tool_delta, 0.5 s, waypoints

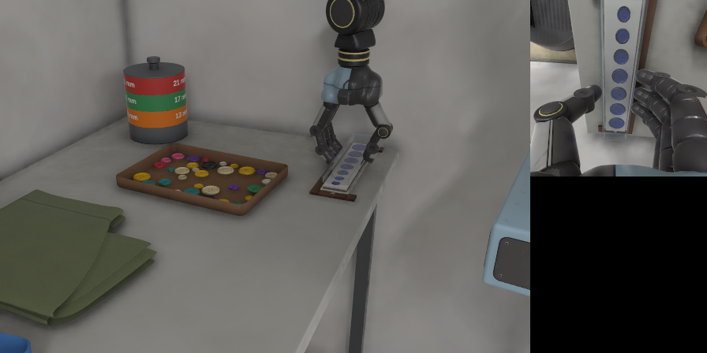R 175 435 1083, 3 100 -1, -93 3 37, 49, tips 0 -38 176, 30 34 178, 0 34 178, -30 34 178. Base. Camera 479, 0 42 91, 100 0 0

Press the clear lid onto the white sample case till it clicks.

R502501506501500500485t500510498i500496499m500494499r500494499 B499500500
